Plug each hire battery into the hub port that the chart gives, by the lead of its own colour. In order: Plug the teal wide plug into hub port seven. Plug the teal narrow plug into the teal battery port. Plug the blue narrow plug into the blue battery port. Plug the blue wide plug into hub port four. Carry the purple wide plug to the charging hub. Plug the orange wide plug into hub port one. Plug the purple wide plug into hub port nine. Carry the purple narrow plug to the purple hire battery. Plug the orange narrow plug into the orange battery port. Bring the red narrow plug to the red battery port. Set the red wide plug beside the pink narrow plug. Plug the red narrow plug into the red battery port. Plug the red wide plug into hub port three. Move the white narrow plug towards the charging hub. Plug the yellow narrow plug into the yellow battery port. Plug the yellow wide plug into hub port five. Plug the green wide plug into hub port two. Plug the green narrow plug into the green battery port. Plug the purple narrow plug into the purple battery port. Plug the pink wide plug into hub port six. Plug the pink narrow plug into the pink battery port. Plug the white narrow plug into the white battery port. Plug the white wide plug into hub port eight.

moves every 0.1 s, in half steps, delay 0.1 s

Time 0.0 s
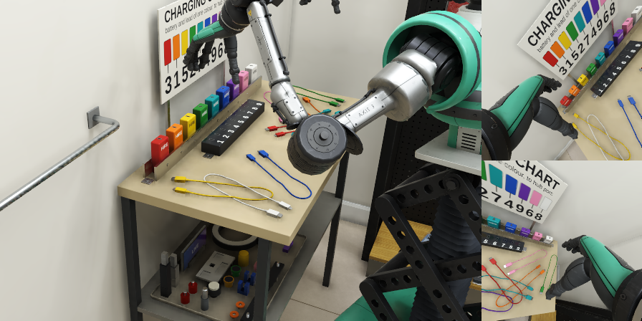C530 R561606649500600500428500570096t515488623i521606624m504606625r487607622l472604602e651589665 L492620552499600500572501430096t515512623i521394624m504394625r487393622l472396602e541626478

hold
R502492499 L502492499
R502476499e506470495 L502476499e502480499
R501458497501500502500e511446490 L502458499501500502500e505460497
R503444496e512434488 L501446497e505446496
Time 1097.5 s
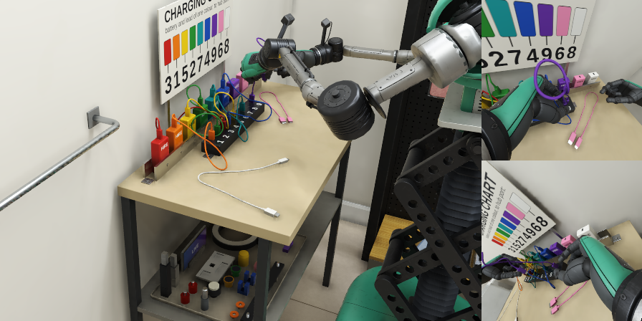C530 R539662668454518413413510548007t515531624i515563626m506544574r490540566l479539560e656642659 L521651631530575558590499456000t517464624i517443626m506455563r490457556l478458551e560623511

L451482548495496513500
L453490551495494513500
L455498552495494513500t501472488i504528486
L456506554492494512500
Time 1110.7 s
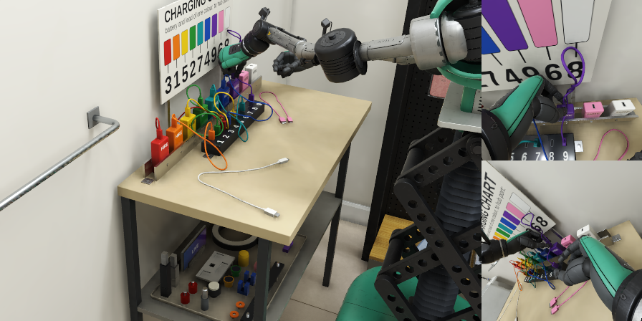C530 R539662668454518413413510548007t515531624i515563626m506544574r490540566l479539560e656642659 L501660655507588548599500486000t510464624i516444626m506455563r490457556l478458550e561609552

L499506498
L499508498
L499510498
L499512498
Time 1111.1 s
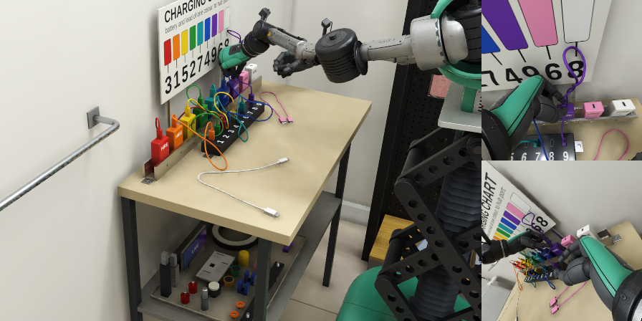C530 R539662668454518413413509548007t515531624i515563626m506544574r490540566l479539560e656642659 L501660654506588548599501486000t511464624i516444626m506455563r490457556l478458550e561609552

hold
hold
L499512498
hold
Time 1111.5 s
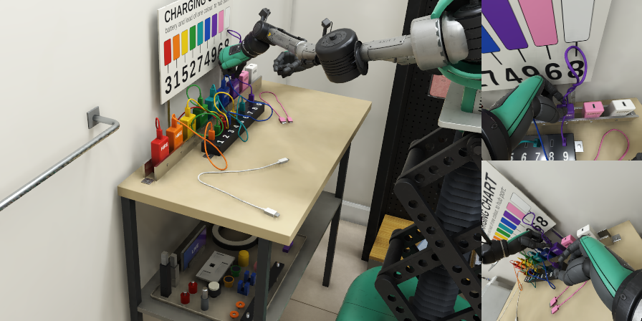C530 R539662667454518413413509548007t515531624i515563626m506544574r490540566l479539560e656642659 L501660654506587548599501486000t511464624i516444626m506455563r490457556l478458550e561609552

hold
hold
L499504498t507469487i506530485
L500498500t507471488i506529486
L500496500t507472489i505528487
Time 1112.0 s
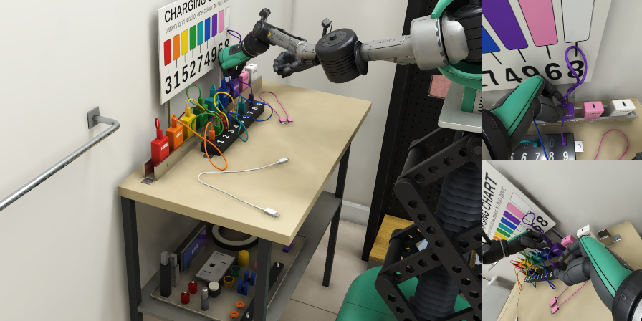C530 R539662667454518413413509548007t515531624i515563626m506544574r490540566l479539560e656642659 L501660654506587548599501486000t511464624i516444626m506455563r490457556l478458550e561609552

L501494502t507473489i505527487
hold
Li504526488
Lt507474490
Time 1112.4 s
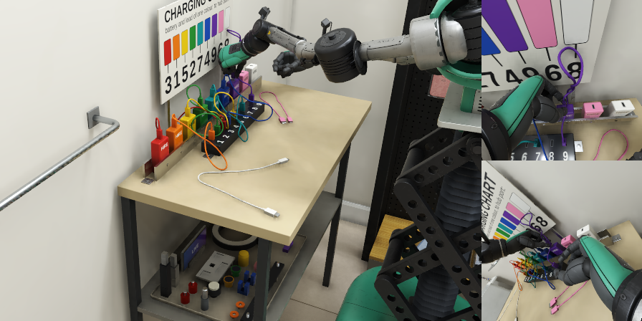C530 R539662668454518413413510548007t515531624i515563626m506544574r490540566l479539560e656642659 L501659655507588548599500486000t511464624i517444626m506455563r490457556l478458550e561609552

hold
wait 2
L500500500
L499502498
L500504500
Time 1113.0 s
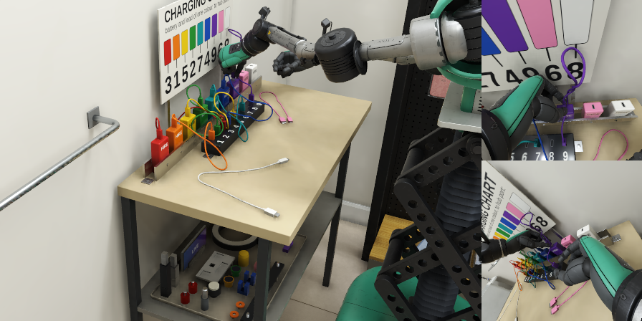C530 R539662668454518413413510548007t515531624i515563626m506544574r490540566l479539560e656642659 L501659655506588548599500486000t511464624i517444626m506455563r490457556l478458550e561609552

L500506500
L500506500
L499506498
L499506498
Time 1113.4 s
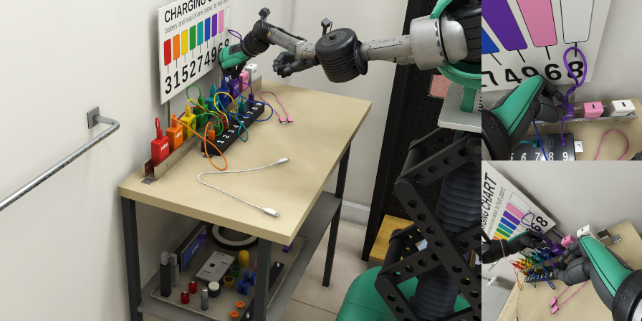C530 R539662668454518413413510548007t515531624i515563626m506544574r490540566l479539560e656642659 L501660655506588548599500486000t511464624i517444626m506455563r490457556l478458550e561609552

hold
hold
hold
hold
L499508498t508466485i506533483
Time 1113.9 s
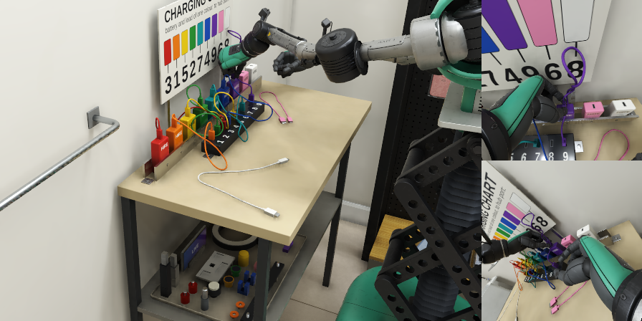C530 R539662668454518413413510548007t515531624i515563626m506544574r490540566l479539560e656642659 L501660655506588548599500486000t511464624i517444626m506455563r490457556l478458550e561609552

L500510496t508465483i506534481
L501512497i506535481
L500512500t509465483e499496503
L499512498e497492499
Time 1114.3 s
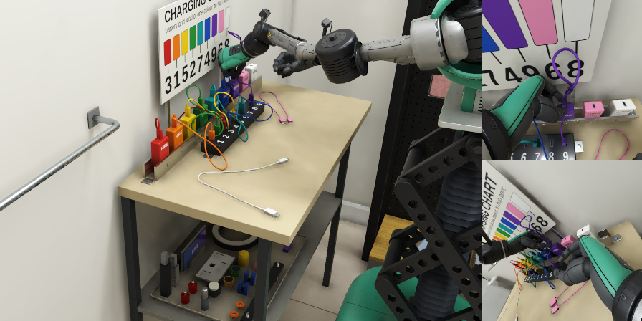C530 R539662668454518413413509548007t515531624i515563626m506544574r490540566l479539560e656642659 L501661655506587548599501486000t510464624i517444626m506455563r490457556l478458550e561609552

L499514494e496496495
hold
L498514496
hold
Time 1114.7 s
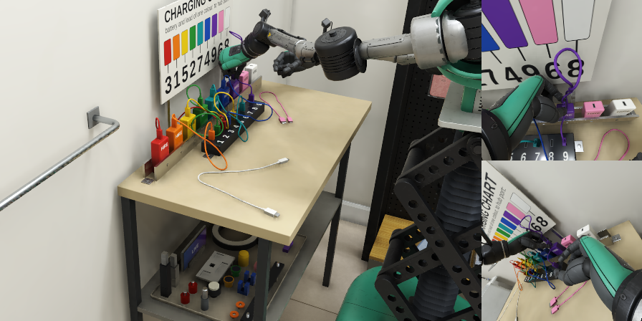C530 R539662668454518413413509548007t515531624i515563626m506544574r490540566l479539560e656642659 L501661654506587548599501486000t510464624i517444626m506455563r490457556l478458550e560608552

hold
hold
hold
hold
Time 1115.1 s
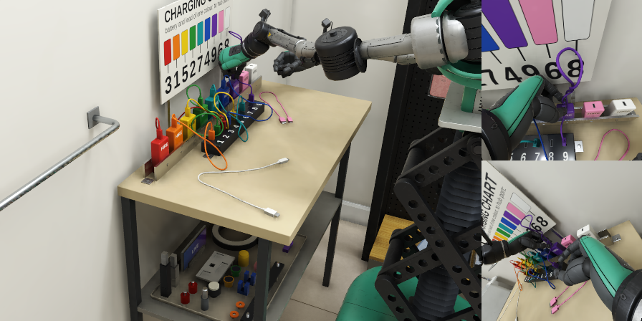C530 R539662667454518413413509548007t515531624i515563626m506544574r490540566l479539560e656642659 L501661654506587548599501486000t510464624i517444626m506455563r490457556l478458550e560608552

L498516496
L498518496497498499500
L497518499497496499500
L498518501
L499520498500496500500
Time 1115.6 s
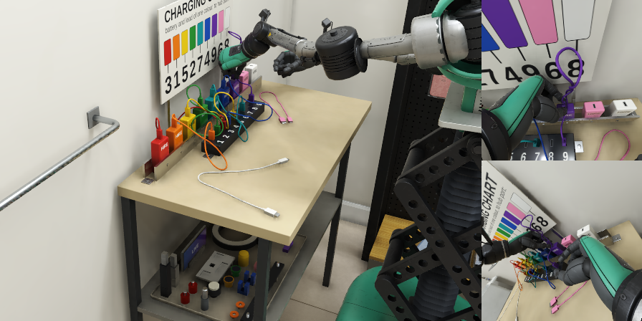C530 R540661667454518413413509548007t515531624i515563626m506544574r490540566l479539560e656642659 L501661655505588548599501487000t510464624i517444626m506455563r490457556l478458550e561607553

L498520495e498500496
Le497496499
hold
hold
